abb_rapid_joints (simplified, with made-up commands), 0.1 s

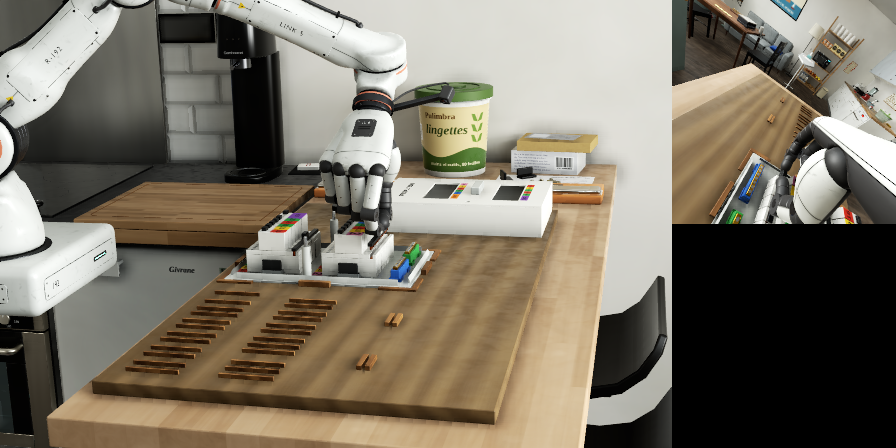R joints -19 39 78 -65 97 94, 681 63 88, 1 -2 -100, -6 -100 2, 3, tips 25 47 154, 27 79 156, 9 64 89, -14 61 79, -31 60 72. Torso joints 582. Base. Camera 1034 -1577 544, -24 94 -25, 97 24 -4
MoveAbsJ [-18.5,38.8,78.3,-65.4,96.7,94.5], v10, fine, tool0;
g_MoveTo 3.3;
Set_thumb [24.5,47.3,154.0];
Set_index [26.6,79.4,156.2];
Set_middle [9.0,64.3,88.6];
Set_ring [-14.2,60.5,79.3];
Set_little [-31.3,60.0,72.5];
Set_torso [581.8];
Set_base [0.0,0.0,0.0];

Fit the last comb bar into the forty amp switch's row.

MoveAbsJ [-21.9,40.5,75.8,-64.8,99.6,94.9], v300, fine, tool0;
g_MoveTo 0.0;
Set_thumb [25.4,54.2,151.6];
Set_index [27.5,73.4,153.5];
Set_middle [9.0,64.3,88.5];
Set_ring [-14.4,60.9,78.9];
Set_little [-30.8,59.9,72.5];
Set_base [-0.1,0.0,0.0];
